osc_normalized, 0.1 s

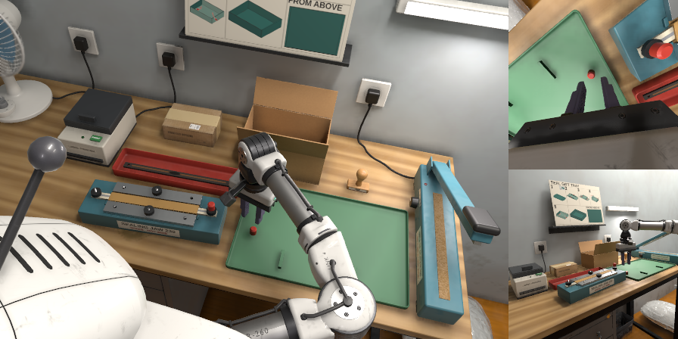R 682 -91 79, -1 0 -100, 28 96 0, 29. Base. Camera 58 -219 945, 66 14 -74, 26 -97 5

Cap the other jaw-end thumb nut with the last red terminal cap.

[-0.003, -0.005, -0.061, 0.000, 0.000, 0.000, 0.48, 0.000, 0.000, 0.000]
